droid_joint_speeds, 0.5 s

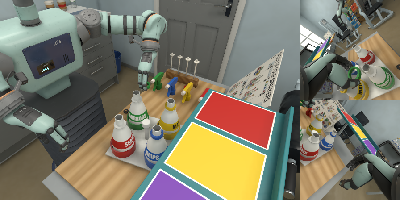R joints 88 91 -63 130 102 -78 73, 454 -231 254, 0 0 -100, 97 26 0, 38, tips 13 14 105, 20 64 105, 5 65 106. L joints 71 61 -41 113 115 -86 26, 470 112 227, 1 1 -100, -43 90 0, 33, tips 13 -16 105, 20 -62 105, 5 -61 105. Torso joints 231. Base. Camera 792 -306 607, -44 61 -66, 82 57 -2

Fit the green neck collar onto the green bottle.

[0.00, 0.00, 0.00, 0.00, 0.00, 0.00, 0.00, 0.52, 0.000, 0.000, 0.000, 0.000, 0.000, 0.000, 0.000, 0.000, 0.000, -0.05, -0.02, -0.06, 0.23, -0.18, 0.08, 0.19, 0.77, 0.000, 0.000, 0.000, 0.000, 0.000, 0.000, 0.000, 0.000, 0.000, 0.000, 0.000, 0.000, 0.000]
